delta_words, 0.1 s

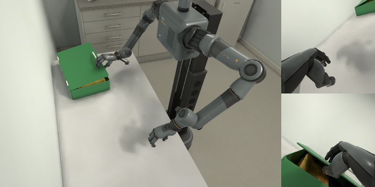R -243 968 1239, -65 69 -32, -62 -72 -30, 20, tips 17 29 123, 25 65 124, 6 65 124, -14 66 121. L 143 971 640, -5 100 -1, 98 5 22, 46, tips 16 -16 123, 26 -78 125, 6 -78 124, -15 -78 121. Base. Camera 1106, 4 70 71, 100 -5 0

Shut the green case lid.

R right 4 down 5 away 2 tipaway 0 close 2t500502499i500500500m500500500r500500500 L right 0 open 1t500500500i500500500m500500500r500501500 B500500500
